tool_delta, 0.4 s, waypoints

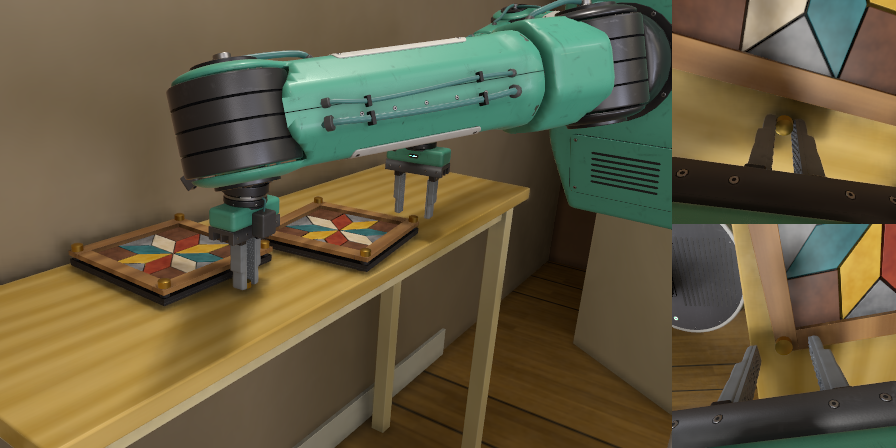R 163 363 1163, 0 100 0, -88 0 48, 50. L -121 401 896, 0 100 -1, 52 1 86, 17. Base. Camera 1280, 1 33 95, 100 -4 0

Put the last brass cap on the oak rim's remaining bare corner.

R478494480500500500500 L516528459500500499483 B500500500
